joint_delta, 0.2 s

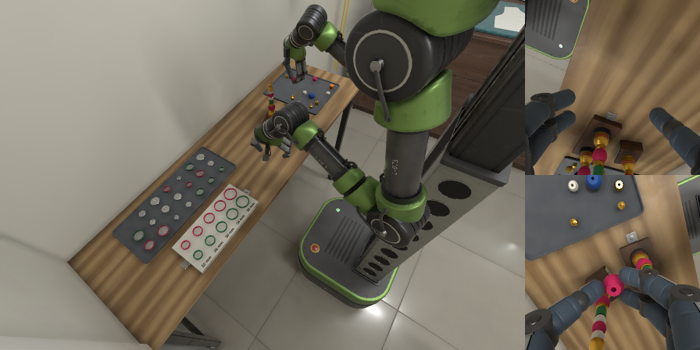R joints -16 0 128 -21 -93 -154, 471 -151 1010, 1 0 -100, -95 31 -1, 14, tips 0 -17 145, 12 15 147, -12 14 147. L joints -12 -25 135 -12 -69 -140, 376 144 936, 10 -25 -96, 93 37 0, 71, tips 0 45 145, 12 -43 146, -12 -43 147. Torso joints 683. Base. Camera 29 603 1629, 38 -42 -82, -82 -57 -8

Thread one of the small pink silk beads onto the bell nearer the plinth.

R390529521467433524497t500502500i500498500m500498499 L500500500500500500501t500500500i500500500m500500500 B500500500
